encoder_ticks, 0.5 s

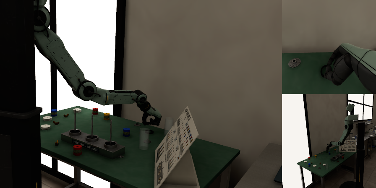R joints 40 30 55 12 -44 13, 672 -402 49, 27 21 -94, 62 -78 1, 0, tips 22 43 129, 25 63 131, 8 52 89, -13 48 80. Torso joints 766. Base. Camera -1078 -795 660, 94 25 -23, 27 -96 5
2500,2389,2669,2181,1545,2195,0,22,43,129,25,63,131,8,52,89,-13,48,80,766,0,0,2048

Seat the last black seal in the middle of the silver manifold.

2500,2397,2630,2188,1575,2185,16,22,30,130,23,83,131,8,52,89,-13,48,80,766,0,0,2048
